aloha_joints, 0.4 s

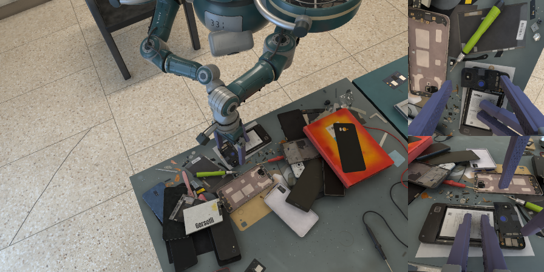R joints 64 9 -81 93 -153 48 45, 421 150 781, 55 64 -53, 76 -65 0, 14. L joints 93 7 -87 36 -96 92 4, 484 133 804, 8 5 -100, -40 -91 -8, 78. Torso joints 378. Camera 890 311 1665, -43 -27 -86, -35 93 -12
[1.629, 0.125, -1.515, 0.625, -1.674, 1.612, 0.076, 0.97, 1.109, 0.159, -1.422, 1.626, -2.667, 0.834, 0.780, 0.18, 0.378]

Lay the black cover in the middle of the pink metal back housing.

[1.611, -0.027, -1.500, 0.263, -1.642, 1.619, -0.268, 1.00, 1.109, 0.156, -1.423, 1.624, -2.666, 0.835, 0.781, 0.18, 0.377]
